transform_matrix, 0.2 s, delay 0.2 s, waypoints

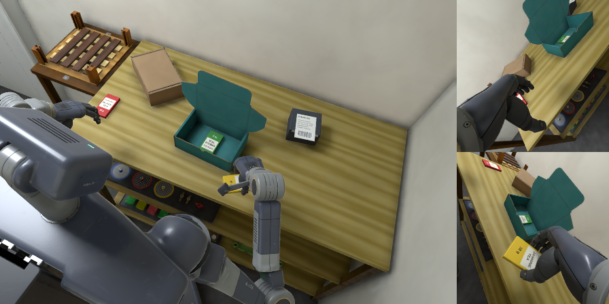R 397 -236 153, 5 4 -100, 79 61 6, 53, tips 16 6 124, 21 74 126, 3 73 126, -13 72 122, -28 70 109. L 335 300 161, 8 -3 -100, -94 34 -9, 79, tips 15 0 124, 21 -93 125, 4 -94 125, -12 -94 121, -28 -95 107. Base. Camera -64 -339 1053, 50 17 -85, 42 -91 7
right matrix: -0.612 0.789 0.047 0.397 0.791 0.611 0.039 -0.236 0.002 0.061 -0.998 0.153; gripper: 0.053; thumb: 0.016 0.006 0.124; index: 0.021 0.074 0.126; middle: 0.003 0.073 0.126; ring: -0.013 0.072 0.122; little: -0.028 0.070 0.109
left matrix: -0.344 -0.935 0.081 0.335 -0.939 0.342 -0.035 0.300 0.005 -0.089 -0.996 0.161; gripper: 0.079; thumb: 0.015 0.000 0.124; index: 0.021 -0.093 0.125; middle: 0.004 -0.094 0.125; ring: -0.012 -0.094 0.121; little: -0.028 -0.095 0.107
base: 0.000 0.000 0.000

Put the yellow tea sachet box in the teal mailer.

right matrix: -0.885 0.466 0.016 0.473 0.466 0.884 0.031 -0.146 0.000 0.035 -0.999 0.139; gripper: 0.038; thumb: 0.016 0.018 0.125; index: 0.020 0.068 0.125; middle: 0.004 0.069 0.125; ring: -0.013 0.071 0.122; little: -0.027 0.071 0.109
left matrix: -0.344 -0.935 0.084 0.335 -0.939 0.343 -0.036 0.300 0.005 -0.091 -0.996 0.161; gripper: 0.080
base: 0.000 0.000 -0.001
